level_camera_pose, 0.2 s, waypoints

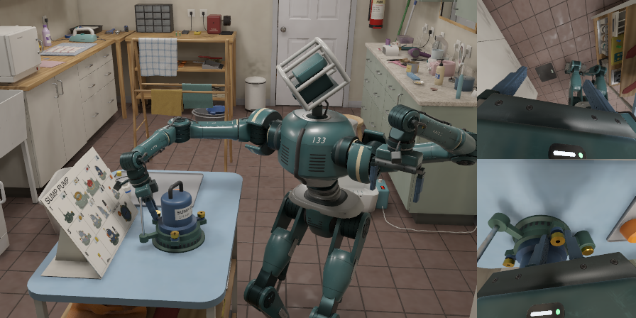R -293 844 1530, 30 95 5, -15 0 99, 32. L 423 606 1214, 0 100 0, -80 0 59, 110. Base. Camera 924, 0 39 92, 100 0 0
R427711633530595505485500599032 L606651554500600500420500559110 B500500500

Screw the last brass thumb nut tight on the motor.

R427711633530595499505500600019
